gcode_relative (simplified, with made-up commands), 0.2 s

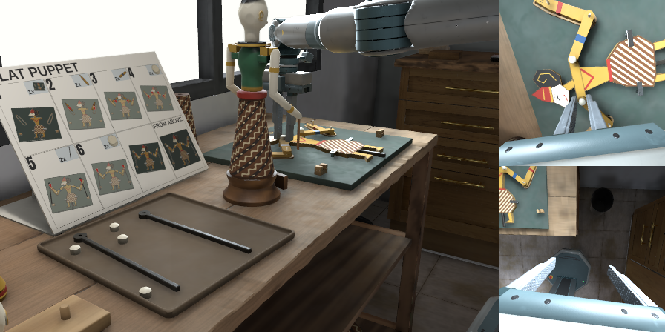R 416 -113 286, 0 0 -100, 0 -100 0, 128. L 719 381 45, 1 0 -100, -100 -5 -1, 24. Base. Camera -11 1395 365, 61 -73 -31, -77 -64 0

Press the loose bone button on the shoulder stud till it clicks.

T1 G91 G1 X-0.3 Y-0.1 Z0.1
T2 G91 G1 X-0.4 Y0.2 Z9.5
